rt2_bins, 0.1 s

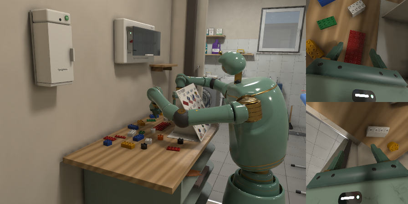R 495 -393 884, 0 0 -100, 85 53 0, 81. L 581 -62 883, -16 -56 -81, -96 28 0, 81. Base. Camera 390 1383 1276, 17 -97 -20, -98 -18 2

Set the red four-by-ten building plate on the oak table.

0 128 128 128 128 128 128 67 128 128 125 128 128 128 67 128 128 128
